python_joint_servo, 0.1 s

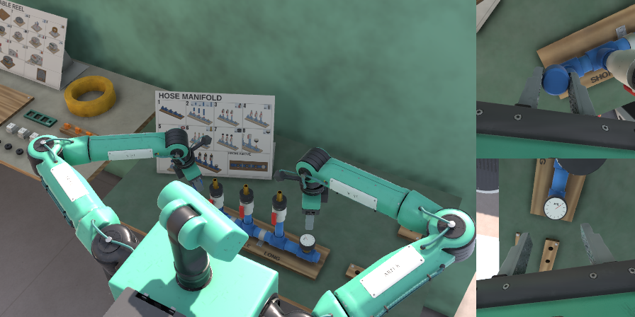R joints 112 34 -98 117 -72 86 148, 473 -96 220, 0 1 -100, 92 39 0, 65. L joints 104 70 -105 125 -92 74 -160, 497 308 127, 18 -12 -98, -57 -82 0, 33. Torso joints 546. Base. Camera -440 -440 1443, 59 37 -71, 49 -87 -5
right.servo_j([1.950, 0.601, -1.712, 2.036, -1.259, 1.495, 2.577])
right.gripper.move(0.065)
left.servo_j([1.809, 1.221, -1.827, 2.174, -1.600, 1.290, -2.794])
left.gripper.move(0.033)
torso.move(0.546)
base.move(0.000, 0.000, 0.000)

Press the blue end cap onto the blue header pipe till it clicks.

left.servo_j([1.797, 1.221, -1.830, 2.219, -1.624, 1.284, -2.745])
left.gripper.move(0.000)
